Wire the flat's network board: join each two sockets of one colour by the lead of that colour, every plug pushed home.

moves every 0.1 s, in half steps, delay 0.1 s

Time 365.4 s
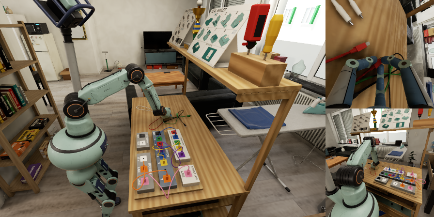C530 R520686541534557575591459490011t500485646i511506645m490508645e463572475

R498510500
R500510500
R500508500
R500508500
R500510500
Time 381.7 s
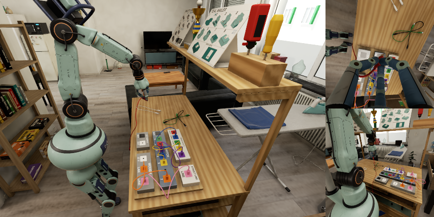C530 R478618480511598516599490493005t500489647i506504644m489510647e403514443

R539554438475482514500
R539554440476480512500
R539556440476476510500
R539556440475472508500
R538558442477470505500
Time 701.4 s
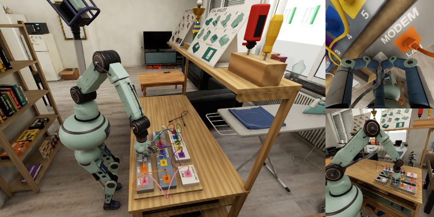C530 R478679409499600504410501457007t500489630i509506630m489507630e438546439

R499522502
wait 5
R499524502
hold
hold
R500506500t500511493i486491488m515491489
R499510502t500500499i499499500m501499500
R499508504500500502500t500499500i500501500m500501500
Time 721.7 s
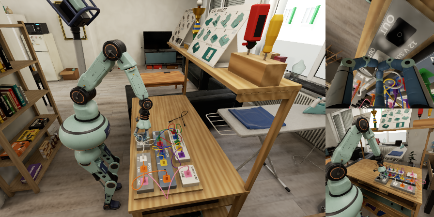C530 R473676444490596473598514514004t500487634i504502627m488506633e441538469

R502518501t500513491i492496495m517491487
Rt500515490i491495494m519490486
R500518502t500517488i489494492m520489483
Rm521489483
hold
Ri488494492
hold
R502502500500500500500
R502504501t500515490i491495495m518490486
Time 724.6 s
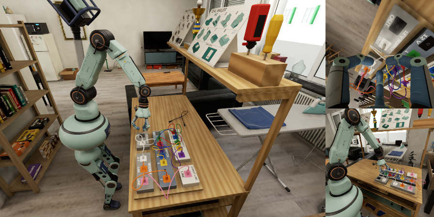C530 R474652445494596473598510515036t500474633i523513634m477513633e422524472

R523442528496468491500i509505504
R533456537495454495500
R541474544494444499500
R543488545493440504500
R541496546492440508500
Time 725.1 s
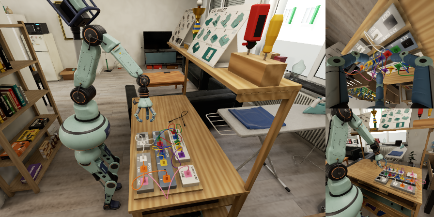C530 R484641455510595469583509555055t500465636i531518637m469518637e415520477

R539500542492442508500t500499501
R538502540490442509500
R536500539490442509500
R536500539490442509500
R535500537488442509500
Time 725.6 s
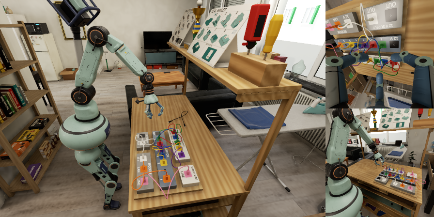C530 R494641466519593468540522589056t500464637i531518638m469518637e419522481

R533500537485442508500
R533500537485442508500
R533500535485442508500
R533500535483444508500
R533500535483444508500
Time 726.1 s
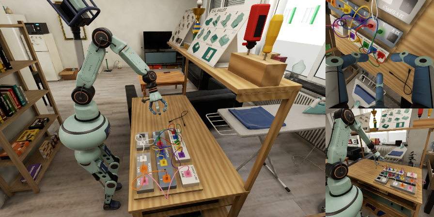C530 R503641477530590468487537592056t500464637i531518638m469518637e422524485

R533502537481444508500
R533502535481444508500
R533500535479444509500
R533500537479444507500
R533502537479444507500
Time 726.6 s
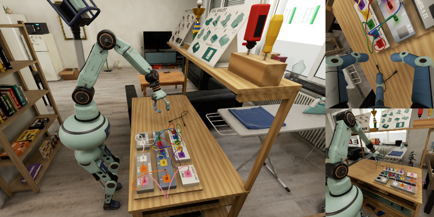C530 R514641488540587470437550560056t500464637i531518638m469518637e426527489

R535502537479444507500
R535506537477446507500
R536508539475446508500
R536514539475446508500
R538518538475446506500
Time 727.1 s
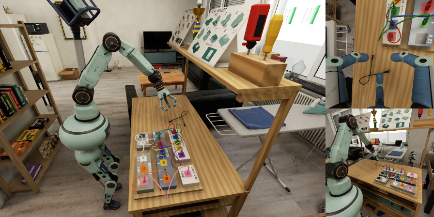C530 R522643497547584473416552514056t500464637i531518638m469518637e431531494

R538524538473448506500
R538530540473448508500
R539536542473448508500
R538544540471448509500
R541556542471448509500
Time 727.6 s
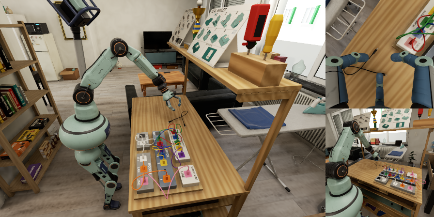C530 R533652509553581476419541459056t500464637i531518638m469518637e441541500

R541566544473452508500
R541574542483468506500
R535578537492484502500
R527570529498492500500
R521558522
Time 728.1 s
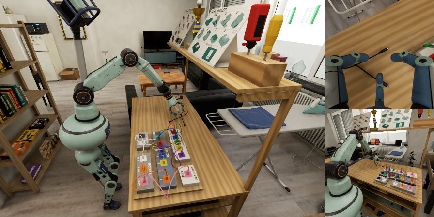C530 R542672519555581478431529434056t500464637i531518638m469518637e452558508

R516542515
R509530510
R506518507
hold
R500502500
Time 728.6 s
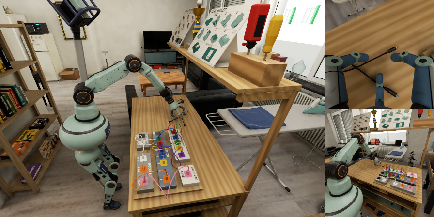C530 R545679522555581479431530434056t500464637i531518638m469518637e455565510

R500500500
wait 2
R500500500
R500504500
R500510500
R500512500
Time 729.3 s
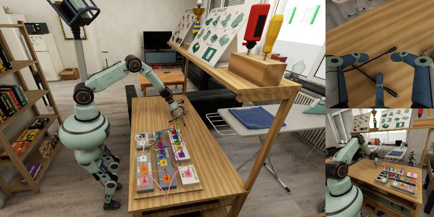C530 R545680522555581479431530434056t500464637i531518638m469518637e455566510

R500512500
R500512500
R500512500
R500512500
R502510500
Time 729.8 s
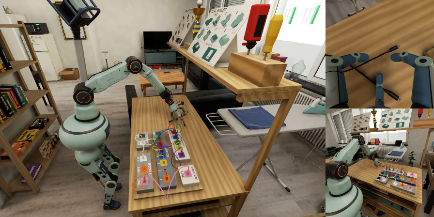C530 R545683522555581479431530434056t500464637i531518638m469518637e456568510

R502510500
R500512500
R498514500
R500512500
R500500500
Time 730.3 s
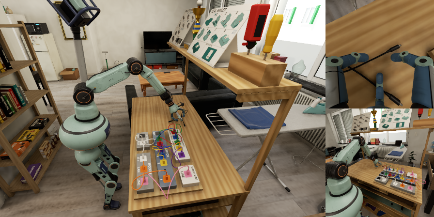C530 R545686522555581479431530434055t500464637i531518638m470518637e457570510

hold
Rm499501501
hold
hold
Rm499500501
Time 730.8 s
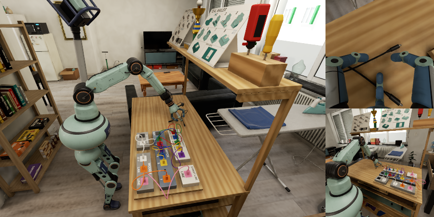C530 R545686522555581479431530434056t500464637i531518638m469518638e457570510

R500500500
R496500507500498500500
R491500514m499501500
R484500520498498500500
R477500526
R470500530
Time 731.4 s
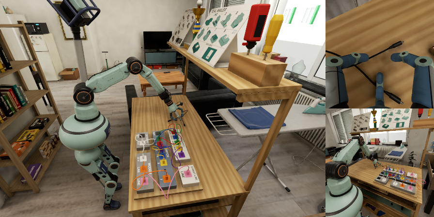C530 R542686526555581479432529432056t500464637i531518638m469518638e456569513

R465500533
R460500530m499500500
R457500526
R454500521
R453500517
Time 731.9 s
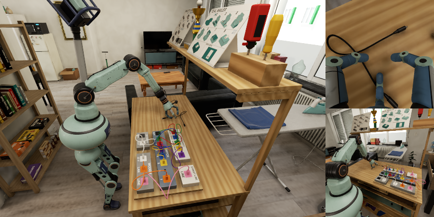C530 R530686533555581479432529432056t500464637i531518638m468518638e451565518

R454500513
R455500510
R460500505m501500500
R467500501
R477502497
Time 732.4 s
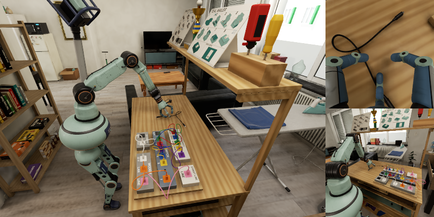C530 R519686536555581480432529432056t500464637i531518638m469518638e447561521

R485502497
R496496499
R504492501m499500500
R509482502
R511472502
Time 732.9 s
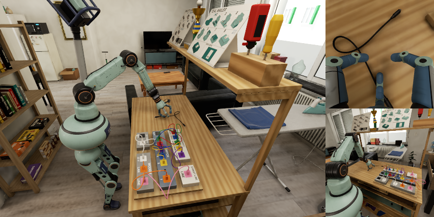C530 R518684536555581479432529432056t500464637i531518638m469518638e446559520

R508462500
R504460499
R502466500
R502478500
R502488500
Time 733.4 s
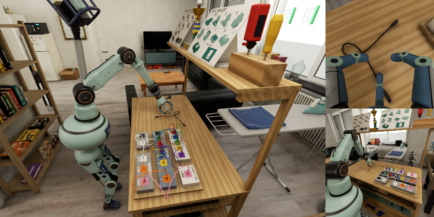C530 R519675536555581479432529432056t500464637i531518638m469518638e443553518

R500496500
hold
hold
R495494503500512500500t500510496i491495495m509495495
R491490506500524498500t500512495i490494495m510494495
R488492509497532497500i491495496m509495496
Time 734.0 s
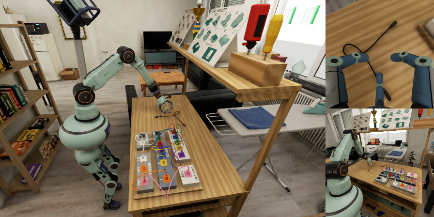C530 R519673536554581476428529437046t500469635i527515635m473515635e442553519

R483494508497542497500i495497498m505497498
R481496508498550500500
R481498508499554502500t500497502i499500500
R485500508501554504500t500501500i499500500
R487498507503556505500t500502500m501500500
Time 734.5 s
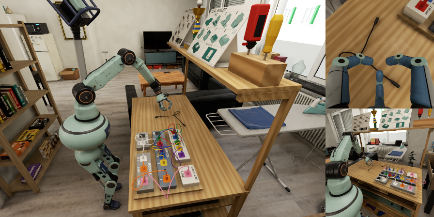C530 R514672537539580454408529472032t500474633i520512632m480512632e443560526

R487498507506556509500
R489500507507556513500
R489502505509554514500
R491502504510552516500
R490500502513550520500
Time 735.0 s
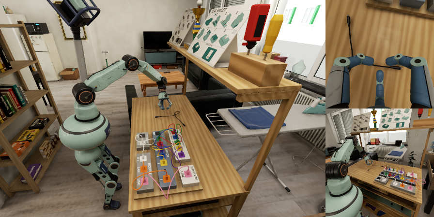C530 R510672539504585448405519524030t500477633i520512632m480512632e449572527

R490502502516550523500
R490502502516548525500
R490504500517544529500
R488506501517540531500
R488506501517536529500
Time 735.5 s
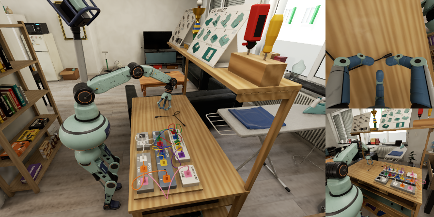C530 R505673540461587470426489566030t500477633i520512632m480512632e458586520

R488506501516528525500
R490508502513520522500
R490512502508512517500
R488516503505506511500
R492512502
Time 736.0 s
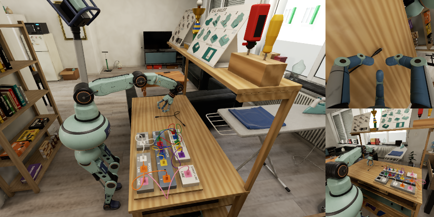C530 R502675541443581486441471575030t500477633i520512632m480512632e463596515

R498506499
R500502498
R500502500
hold
hold
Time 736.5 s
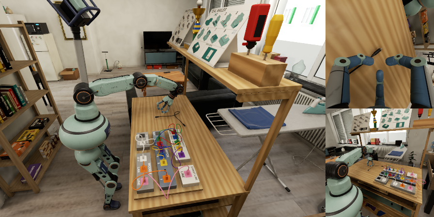C530 R501677541442580487442470576030t500477633i520512632m480512632e463597515

R493510496
R484520491
R479528490
R477534491498500500500
R477538491
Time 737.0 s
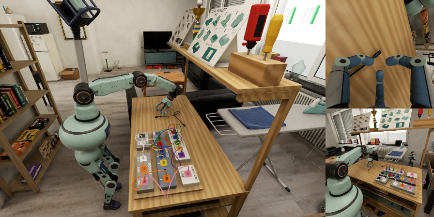C530 R497681539441580487442470576030t500477633i520512632m480512632e462593515

R480536492
R485528495
R489520496
hold
hold
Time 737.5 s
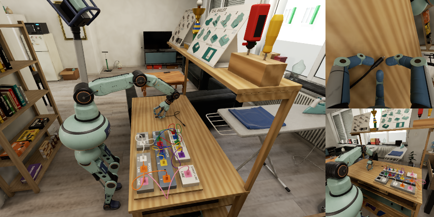C530 R493689538441580486442470576030t500477633i520512632m480512632e462593515

R500500500
hold
hold
R500504500
R500508500
R500512500500500502500
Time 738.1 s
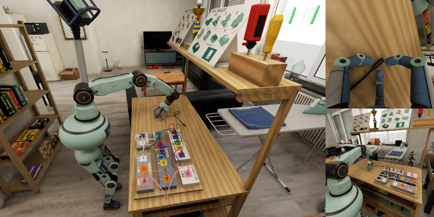C530 R493690538441580486442470576030t500477633i520512632m480512632e462594515

R500512502
R500512500
R500500500
hold
hold
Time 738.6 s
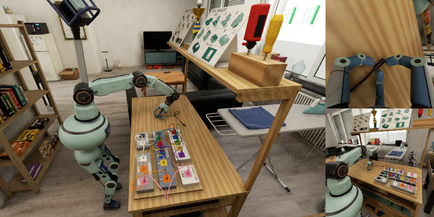C530 R493691538441580486442470576029t500478633i520512632m480512632e462595515

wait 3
R498504500
R498506500t500505500i495497500m505497500
Rt500501500i498499500m501499500
Rt500502499i496498498m503498498
Rt500504497i494496496m506496496
Rt500505498i493496496m507496496
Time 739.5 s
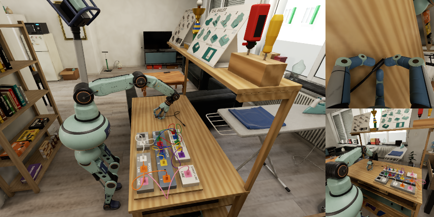C530 R493691538441580486442470576023t500480632i516510631m483510631e462595515

hold
Rt500503500i497498499m503498499
Ri499499500m501499500
Ri500500501m500499501
R500496500t500501500i502501502m499499502
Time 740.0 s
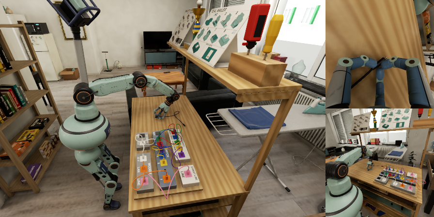C530 R493691538441579486442470576011t500485631i510506629m489507629e462595515

R500488500i501501502
R500480500
R500478500t500501501i500500501m501499500
R500480500t500502500i499499499m502499499
R500486500t500503502i498499502m502499502
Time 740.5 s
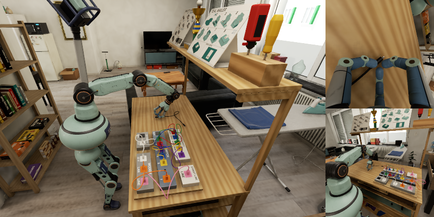C530 R493687538441579486442470576011t500486631i511507631m489506631e462592515

Rt500500501i500500501m500500501
Rt500500501i501501502m499501502
Rt500501500i499500500m501500500
R502496501500502500500t500499500i501500500m500501500
R505494503500504500500t500495500i505502500m496503500
R504498501500506500500t500491500i508504500m492505500
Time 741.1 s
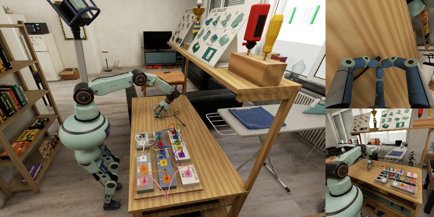C530 R493685538441579487443470576009t500487632i511506632m489506632e462591514

R500508500500508500500t500491501i508505501m491505501
R494516501502508500500
R492518502501506498500t500498500
R494514499500504498500m499500500
R496508499
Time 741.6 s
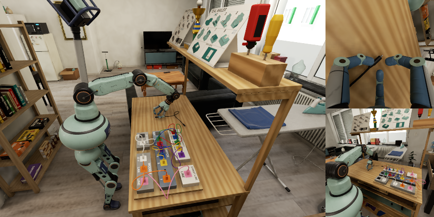C530 R492688538441580491448470580029t500477633i520511633m480512633e462591514

R498506499
hold
hold
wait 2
R500504500
R500508500
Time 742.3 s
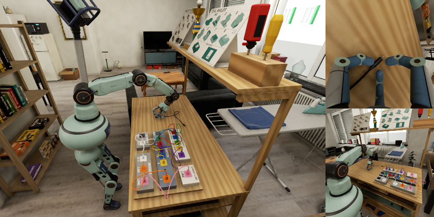C530 R492689538441580491448470580029t500477633i520511633m480511633e462591514

R500512502
R500512502
R500500500
hold
hold
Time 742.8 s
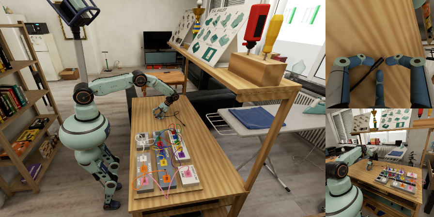C530 R492691538441580491448470580029t500478632i520511633m480511633e462592514

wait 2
Rt500499500
hold
R500502500
R500506500t500501501i499499500m501499500
Rt500505501i495497500m505498500
hold
Rt500505500i495497500m505498500
Rt500504500i495497500m504497500
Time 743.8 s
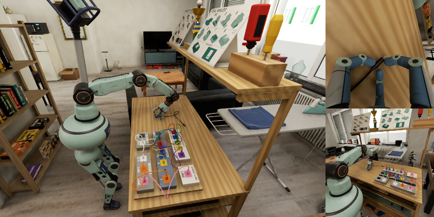C530 R492691538441580491448471580021t500482633i516509633m484510633e463592514

Rt500504500i495497500m504497500
Rt500504500i495497500m504497500
Rt500504500m505497500
Rt500500499i499499499m501499499
Rt500502497i497498497m504497496
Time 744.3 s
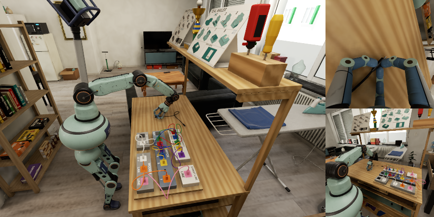C530 R492691538441580491448470580009t500486633i510505633m489507634e463593514

Rt500504496i494497495m506495494
R500498500t500503498i497498498m504496496
R500492500i499500500
R500484500
R500478500i501501501
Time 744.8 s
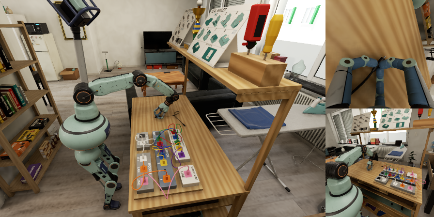C530 R492690538441580491448470580007t500486632i507504630m489507633e462591514

R500480500
R500484500
R500490500
R500494500t500504497m504495496
hold
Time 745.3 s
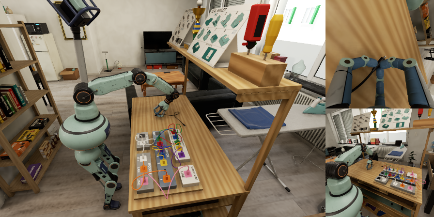C530 R492686538441580491448470580008t500486632i508504631m489507632e462588513

hold
R500496500
R498482500t500505497m504493495
R499464502501502498500m505493495
R499442502501506494500
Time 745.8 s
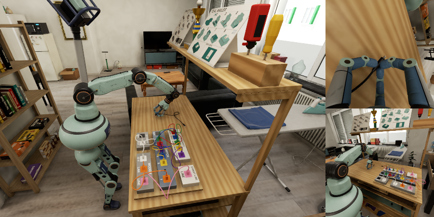C530 R492683538441580491448470580008t500486632i508505631m489507632e461584513

R499428502500508492500t500505496i500500501
R499416506502512491500
R498410509502514489500
R498404511499518488500
R499404513499520486500
